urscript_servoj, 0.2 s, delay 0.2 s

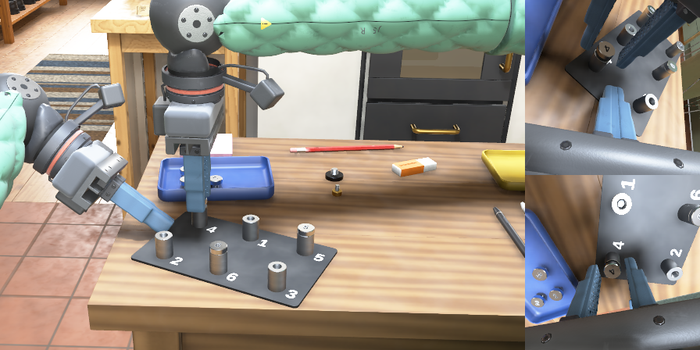R joints 89 43 -88 101 -90 91 16, 791 -175 864, 0 0 -100, -66 75 0, 29. L joints 69 10 -63 65 116 -102 -65, 803 -128 838, -66 -48 -58, -71 64 28, 0. Torso joints 513. Camera 234 258 1227, 65 -62 -43, -69 -73 1
servoj([1.5602, 0.7442, -1.5411, 1.7569, -1.5744, 1.5937, 0.2870]) # right
rq_move(187) # right
servoj([1.1980, 0.1809, -1.0916, 1.1410, 2.0260, -1.7803, -1.1358]) # left
rq_move(255) # left
set_torso([0.513])

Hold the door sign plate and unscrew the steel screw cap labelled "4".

servoj([1.5565, 0.7470, -1.5358, 1.7596, -1.5765, 1.5893, 1.2037]) # right
servoj([1.1971, 0.1814, -1.0956, 1.1429, 2.0203, -1.7787, -1.1349]) # left
